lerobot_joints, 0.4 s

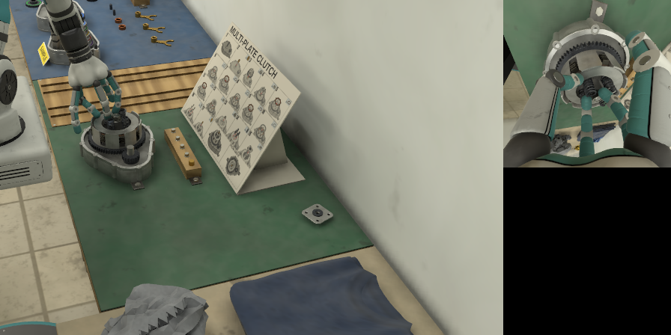R joints -57 24 129 -36 35 131, 343 278 917, 25 -23 -94, 68 -65 34, 31, tips 0 -23 148, 84 -27 146, 17 21 149, -13 17 149, -83 -27 147. Torso joints 725. Base. Camera 62 -1268 1859, 34 74 -58, 92 -38 6
{"j1.pos": -56.5, "j2.pos": 24.2, "j3.pos": 128.9, "j4.pos": -35.6, "j5.pos": 35.1, "j6.pos": 130.7, "grip.pos": 20, "thumb_x.pos": 0.0, "thumb_y.pos": -22.6, "thumb_z.pos": 147.6, "index_x.pos": 83.9, "index_y.pos": -27.5, "index_z.pos": 146.2, "middle_x.pos": 17.0, "middle_y.pos": 21.0, "middle_z.pos": 149.4, "ring_x.pos": -13.3, "ring_y.pos": 16.8, "ring_z.pos": 148.8, "little_x.pos": -83.1, "little_y.pos": -27.2, "little_z.pos": 146.8, "t1.pos": 724.5, "forward.pos": 0.0, "left.pos": 0.0, "turn_left.pos": 0.0}

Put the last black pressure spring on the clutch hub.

{"j1.pos": -56.5, "j2.pos": 24.1, "j3.pos": 128.9, "j4.pos": -35.4, "j5.pos": 35.2, "j6.pos": 130.5, "grip.pos": 24, "thumb_x.pos": 0.0, "thumb_y.pos": -32.1, "thumb_z.pos": 149.7, "index_x.pos": 97.4, "index_y.pos": -31.6, "index_z.pos": 140.1, "middle_x.pos": 13.2, "middle_y.pos": 21.6, "middle_z.pos": 145.6, "ring_x.pos": -13.5, "ring_y.pos": 16.8, "ring_z.pos": 148.7, "little_x.pos": -97.6, "little_y.pos": -31.4, "little_z.pos": 139.7, "t1.pos": 724.4, "forward.pos": 0.1, "left.pos": 0.1, "turn_left.pos": 0.0}
